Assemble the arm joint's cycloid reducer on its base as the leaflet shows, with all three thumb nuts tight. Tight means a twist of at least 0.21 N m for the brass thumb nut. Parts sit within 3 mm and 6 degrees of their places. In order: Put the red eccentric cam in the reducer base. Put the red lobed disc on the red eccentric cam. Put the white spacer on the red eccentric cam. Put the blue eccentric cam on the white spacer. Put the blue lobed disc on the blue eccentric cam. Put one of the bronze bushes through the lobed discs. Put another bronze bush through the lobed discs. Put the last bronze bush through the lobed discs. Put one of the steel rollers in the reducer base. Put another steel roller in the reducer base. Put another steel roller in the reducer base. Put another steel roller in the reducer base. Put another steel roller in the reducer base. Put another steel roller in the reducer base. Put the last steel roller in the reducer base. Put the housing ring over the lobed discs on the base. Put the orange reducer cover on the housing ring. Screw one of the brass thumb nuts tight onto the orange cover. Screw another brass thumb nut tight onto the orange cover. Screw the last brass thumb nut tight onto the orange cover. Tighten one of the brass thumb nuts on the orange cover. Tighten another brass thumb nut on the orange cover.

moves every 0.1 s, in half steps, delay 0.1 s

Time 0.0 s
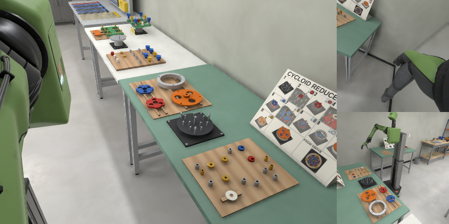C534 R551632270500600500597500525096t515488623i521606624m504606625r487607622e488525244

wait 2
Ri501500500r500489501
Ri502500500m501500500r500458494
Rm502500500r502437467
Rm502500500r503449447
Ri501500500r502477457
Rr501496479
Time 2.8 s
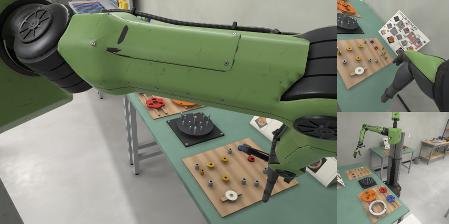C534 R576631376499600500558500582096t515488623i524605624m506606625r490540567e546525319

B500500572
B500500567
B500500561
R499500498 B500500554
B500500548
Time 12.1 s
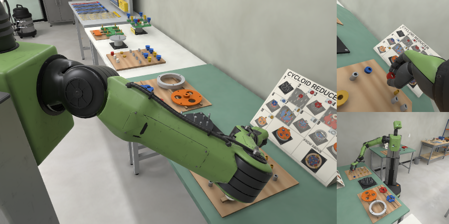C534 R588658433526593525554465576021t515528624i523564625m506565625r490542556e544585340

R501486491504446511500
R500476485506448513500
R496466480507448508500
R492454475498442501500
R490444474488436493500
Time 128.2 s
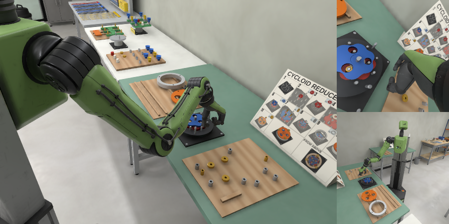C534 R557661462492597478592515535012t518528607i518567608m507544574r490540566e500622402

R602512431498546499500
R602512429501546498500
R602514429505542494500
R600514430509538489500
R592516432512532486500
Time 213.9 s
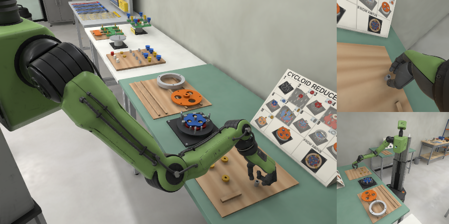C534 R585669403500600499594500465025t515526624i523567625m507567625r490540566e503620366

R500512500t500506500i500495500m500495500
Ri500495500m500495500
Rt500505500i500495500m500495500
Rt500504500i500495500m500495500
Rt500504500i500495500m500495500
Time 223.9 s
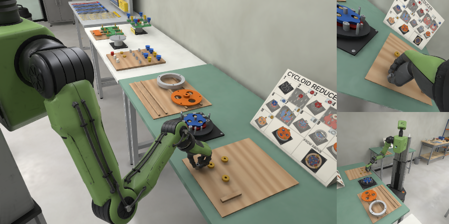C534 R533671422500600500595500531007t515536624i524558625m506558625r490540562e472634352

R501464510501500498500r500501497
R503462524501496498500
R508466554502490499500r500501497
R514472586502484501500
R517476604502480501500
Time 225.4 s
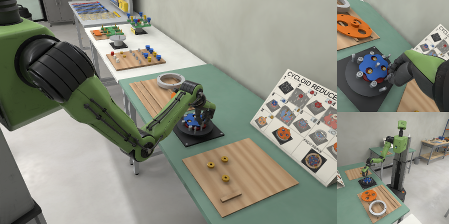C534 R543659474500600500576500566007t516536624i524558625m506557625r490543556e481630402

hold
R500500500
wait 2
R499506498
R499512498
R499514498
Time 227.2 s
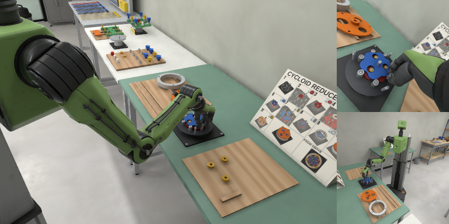C534 R542662474500600500576500566008t515535624i524558625m507558625r490543556e480630402

Rt500497500i500504500m500503500
Rt500497500i500504500m500504500
Ri500503500r500499502
Rm500503500r500499505
R500498500t500499500i499501500r500499505
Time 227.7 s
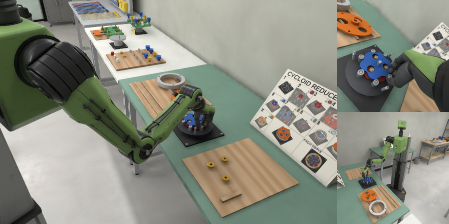C534 R542662474500600500576500565016t515531624i524563625m507563625r490542557e480630402

R500482500r500499506
R502466501t500495500i500504500m500504500r500499505
R521472514500502500500t500494500i500506500m500506500r500499504
R542490529i500505500m500505500
R555510535500502500500r500500501
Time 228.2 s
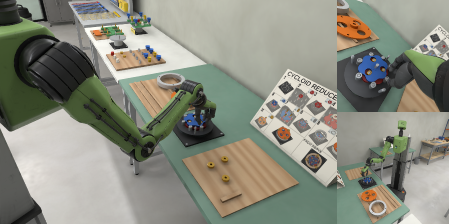C534 R545657476500600500576500565026t515526624i524568625m507568625r490540565e484627406

R555526535500504500500
R536532522
R515532508
R504530501
R502528499
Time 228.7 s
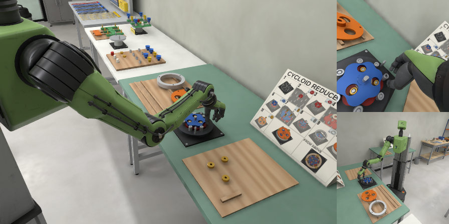C534 R555665482500600500577500563029t515525624i524569625m507569625r490540566e489621411

R500518500
hold
hold
hold
hold
R500502500
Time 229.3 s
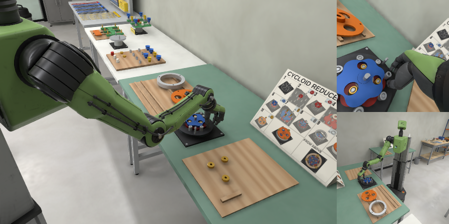C534 R555668482500600500577500564029t515525624i524569625m507569625r490540566e489622411

hold
hold
R496500501500498500500
R494500502
R494500502
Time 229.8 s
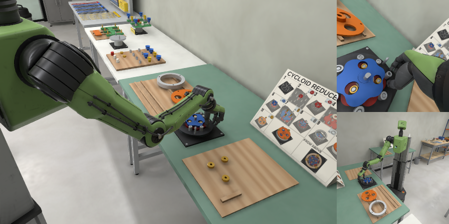C534 R555668482500600500577500564029t515525624i524569625m507569625r490540566e488622411

R496500499
hold
hold
Rt500499501
hold
Rt500498501
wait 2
R498500499
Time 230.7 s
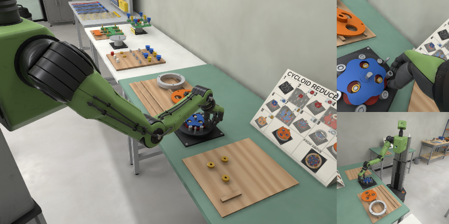C534 R554668482500600500577500564030t515525625i524569625m507569625r490540566e488622411

R496500499t501499500
hold
Rt501499499
hold
hold
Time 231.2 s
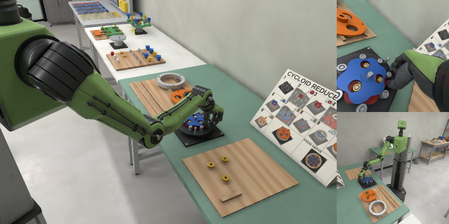C534 R554668482500600500577500564030t514524624i524569625m507569625r490540566e488623410

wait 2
R503490497
R507480496500502500500t502499501
R505468496t501499501
R505460494500502500500t500500501
R511456476499506498500t499501500
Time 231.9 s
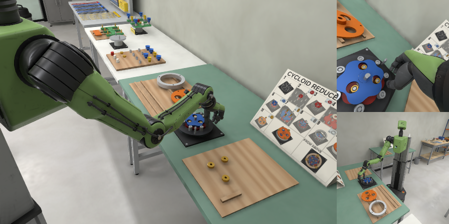C534 R554663482500600500577500563031t516523625i524569625m507569625r490540566e489622410

R521456452499514498500
R530466422501522496500
R538476400502528493500
R542482391501528491500
R544486390499528490500
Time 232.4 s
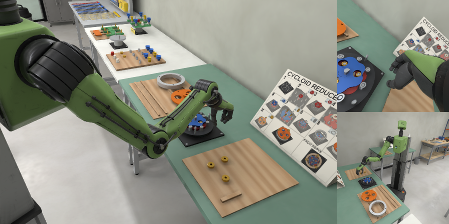C534 R562653462505600501588495548030t515524625i524569625m507569625r490540566e493626394

R541494395499528490500
R536500405500524492500
R526508429498516494500
R517512455499510496500
R510508478
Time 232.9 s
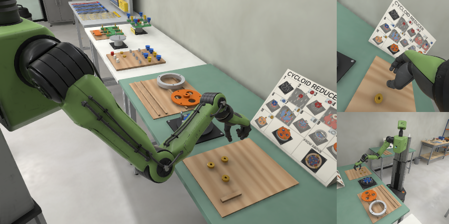C534 R572653438512599499595489529030t515524625i524569625m507569625r490540566e496626376

hold
hold
hold
R499500498500500500500 B500500502
B500500507
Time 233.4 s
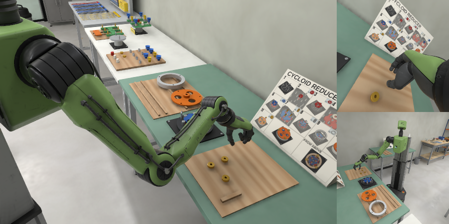C534 R572654437513599498595488527030t515524625i524569625m507569625r490540566e496626376

B500500515
B500500523
R499500502 B500500531
B500500538
B500500544
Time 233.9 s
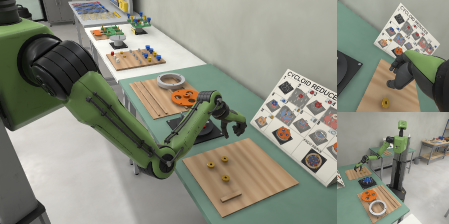C534 R567654453513599500592488537030t515524625i524569625m507569625r490540566e497626385

R501498502 B500500550
B500500556
R499500502 B500500562
B500500567
B500500571
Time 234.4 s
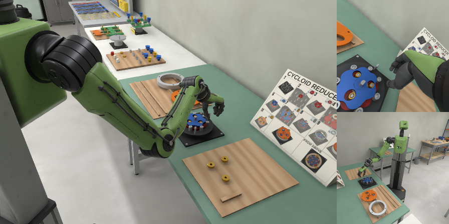C534 R549654488512599502582488556030t515524625i524569625m507569625r490540566e495626406

B500500575
B500500578
R498500501 B500500580
B500500581
B500500582
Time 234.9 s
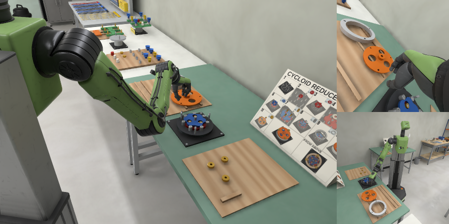C534 R513654527511599506561488578030t515524625i524569625m507569625r490540566e486626432

B500500582
B500500582
B500500580
B500500577
B500500575
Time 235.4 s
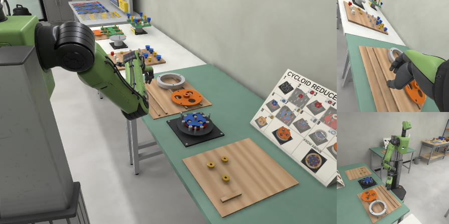C534 R466654553509599509535488593030t515524625i524569625m507569625r490540566e469626456

B500500572
B500500567
B500500562
B500500557
B500500551
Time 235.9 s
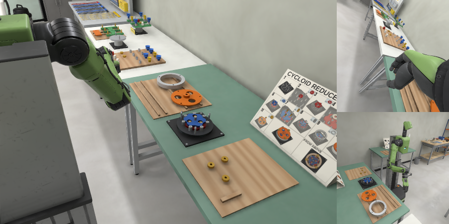C534 R423654564506599511510488599030t515524625i524569625m507569625r490540566e451626470

B500500544
R502500499 B500500537
B500500530
B500500523
B500500516
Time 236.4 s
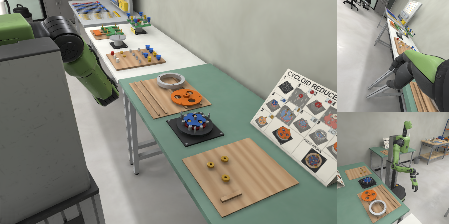C534 R399654565505599512497488599030t515524625i524569625m507569625r490540566e440626476

R502500499 B500500508
hold
hold
hold
hold
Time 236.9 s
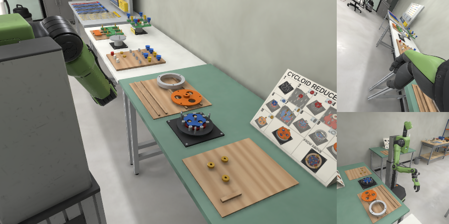C534 R397654565505599512496488599030t515524625i524569625m507569625r490540566e439626476

R502498499
R518492503502504499500
R539484505504510499500
R567480509508516498500
R593480511509522495500
R604482512511524495500
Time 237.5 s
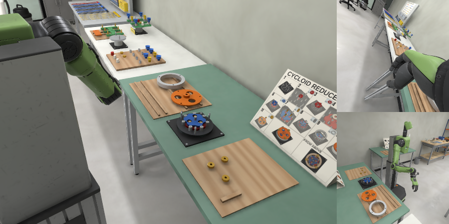C534 R409651566508598516505484599030t515524625i524569625m507569625r490540566e450623476

R609482515513524494500
R609484515513524494500
R611486514513522494500
R609486515512522492500
R611486514512522492500
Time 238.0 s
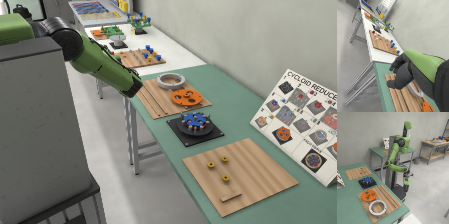C534 R439647570517596524525472593030t515524625i524569625m507569625r490540566e471612476

R611488514513524494500
R611488514511522495500
R611488514511522495500
R611490514513520494500
R611490514513518496500
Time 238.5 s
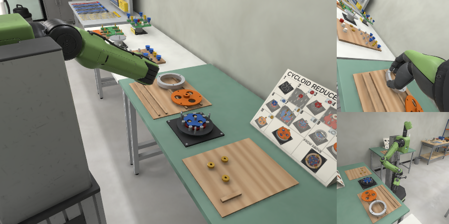C534 R470644575528591530542461582030t515524625i524569625m507569625r490540566e485597476

R609492513512516498500
R602496512512514498500
R591498512510510499500
R569502508507506502500
R545504503
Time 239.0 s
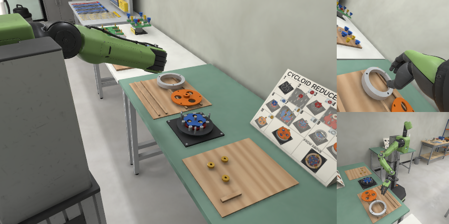C534 R498643578533588535551452572030t515524625i524569625m507569625r490540566e491588476

R521504500502502501500
hold
hold
hold
R500498500
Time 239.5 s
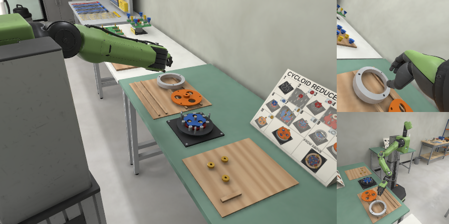C534 R502643579532588536552452570030t515524625i524569625m507569625r490540566e491587476

hold
R498498501
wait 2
R500500500
hold
R500504500
R500516500e500516500
R500532500e500534500
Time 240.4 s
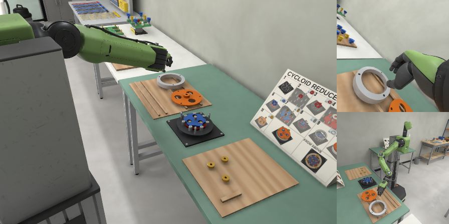C534 R502645579532588536552452570030t515524625i524569625m507569625r490540566e491589476

R498548501e498548501
R498554501e496552499
R500554500e498552499
R500546500e498546501
R498540501e500542500
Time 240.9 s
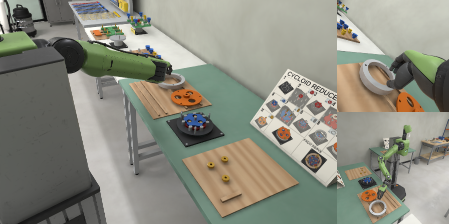C534 R502659579531588536553453571030t515524625i524569625m507569625r490540566e491602476

R498528501e502532501
hold
hold
hold
hold
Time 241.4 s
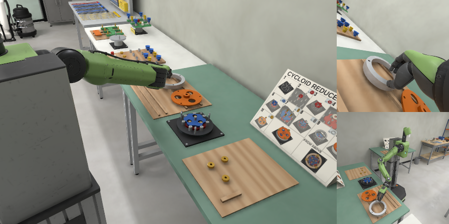C534 R502662579532587536552452570030t515524625i524569625m507569625r490540566e491606476

hold
R494512502499498502500
R487524504495498506500
R483528505496500507500
R485530505496498507500
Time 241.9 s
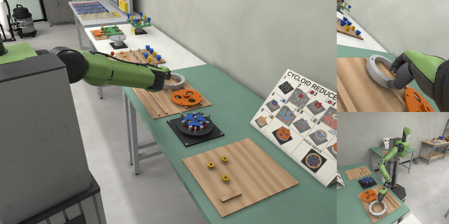C534 R500666580529589535554455571030t515524625i524569625m507569625r490540566e488611476

R490530503498498507500
R496526499497498505500t500505500i500496500m500496500
R498514499499498502500i500495500
Rt500505500i500495500m500495500
R500500500t500505500i500495500m500495500
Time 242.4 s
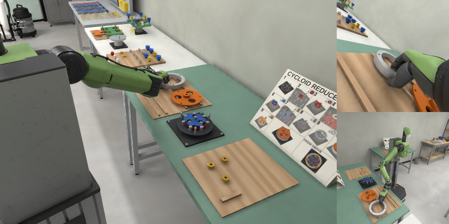C534 R498672580525591533554459573022t515529625i524565626m507566625r490540566e486615476

Rt500504500i500499500m500498500
Rt500504499i500497499m500498499
Rt501515495i499492497m499493497r500500498
Rt503524491i498486496m499488495r500500497
Rt503526489i498485495m499487494
Rt503526489i498485495m499486494r500500497
Rt503526490i498484495r500500497
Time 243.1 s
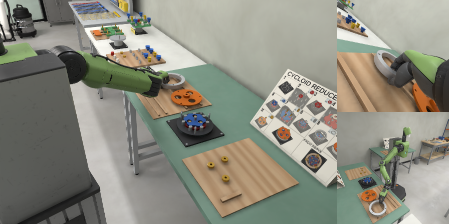C534 R498672580524591533554459573016t515532624i524564625m506564625r490540562e486616476

hold
R500494500r500500497
R498482501501502498500
R494468500503504495500
R484458495503508495500r500501498
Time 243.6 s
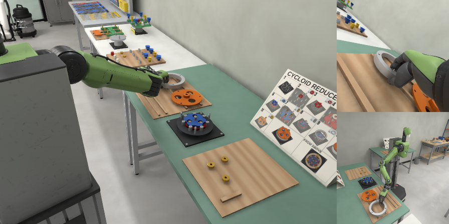C534 R498670580526591533555458572017t515532624i525563626m506564626r490540558e486614476

R469458487503508495500
R441456472500498492500
R417458461497488490500m500485493r500501499
R404464454497480490500
R399470451495474491500
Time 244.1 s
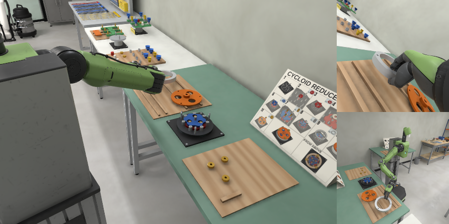C534 R480661573530589533549456575017t514532624i525563626m507565626r490542556e489611475

R399472451495468491500
R399474451496464493500
R399476451497462497500t507526490m498483491r500501499
R399476451498460499500
R399478451498458501500t510526490i496486494
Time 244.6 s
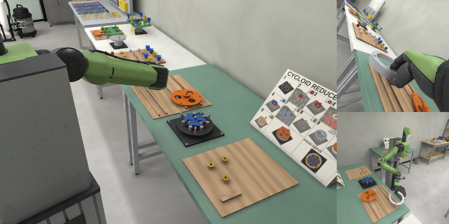C534 R452656560523590538519458589016t511532624i525562626m508566627r490543556e493606474

R400478453498454501500
R400478453499452502500
R398480454500450506500
R399480456500448508500
R399482458503444510500
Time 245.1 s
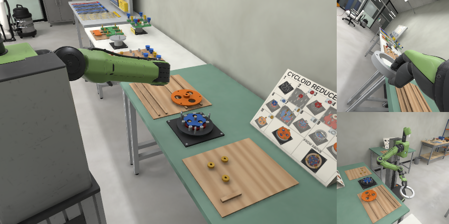C534 R424652548501591541479460589017t514532624i523563626m507565626r490543555e495601474

R402486461505444511500
R414492466506448513500
R440498476507460510500
R465502488506472506500
R482500497504486505500
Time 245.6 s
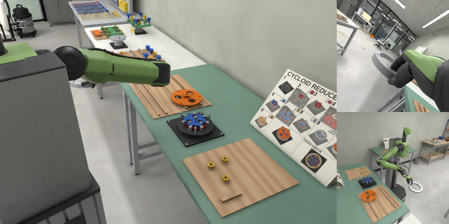C534 R405652540478589540448455573017t515532624i523563626m507565626r490543555e495603473

R492498500
R496498499503498503500
R496496499e498518492
R496496499503500503500e499512502
Re499510509
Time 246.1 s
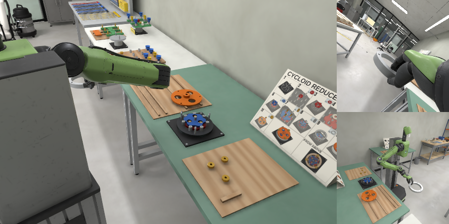C534 R405652539476589540447454571017t517532624i523564626m507564626r490543555e494604470

Re499508509
R494496502e499508509
R496496499505500503500
Re496518493
R498496499 B502500499
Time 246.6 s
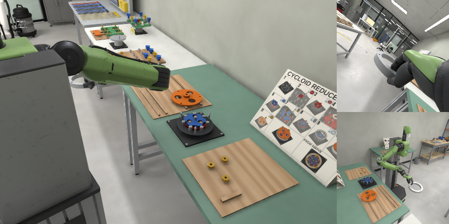C534 R405652539476588540447453571017t517532624i523564626m507564626r490543555e494606468

R498496501503502503500t503526490e498508499 B510500493
Re500506506 B520500483
Re502506512 B531499474
Re502504514 B540499467
R495498506e502504512 B549498461
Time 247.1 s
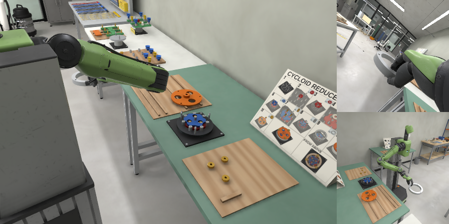C534 R409651549479588542453453575017t516532624i523564626m507564626r490543555e491606470

Re502504512 B555498455
Re504506511 B560497451
Re503508510 B564497448
Re503508510 B566497446
Re503508510 B566497447
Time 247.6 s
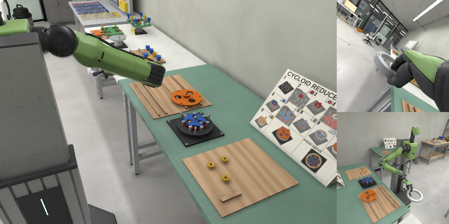C534 R422651574487588545468453582017t516532624i523564626m507564626r490543555e488606481

Re503508510 B564497448
Re505508509 B561497451
Rt503525491e505508509 B555497455
Re505508509 B549498461
Re505508509 B541498468
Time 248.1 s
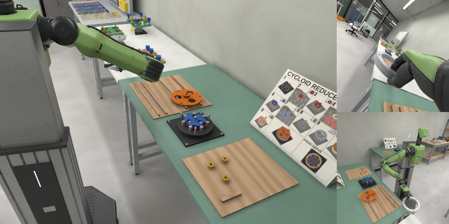C534 R439652595495588546483453587017t516532624i523564626m507564626r490543555e486606491

Re505508509 B531499475
Re505508509 B521499484
R496494499e505510509 B511499492
Re505510509 B503499495
Rt502525491i499485495e505510509 B499499491
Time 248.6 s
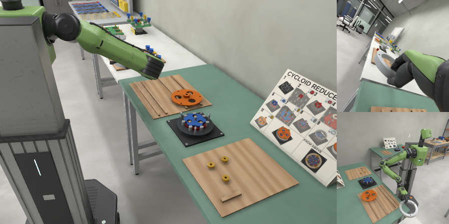C534 R445652601498588547488453588017t516532624i523564626m507563625r490543555e486606495

Re505510509 B499499481
Re505508509 B500499470
Rt503526490m498484491e505508509 B500499462
Re507508508 B500499455
R497496503e507508508 B500499447
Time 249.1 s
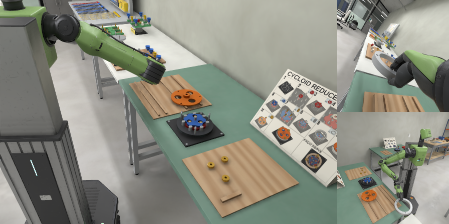C534 R459652591504588547499453588017t514531624i525563626m507564626r490543555e488606481

Re507508508 B500499440
Re507506508 B500499435
Re509506508 B499499431
Re509506508 B499499426
R499496502e509506508 B500499422
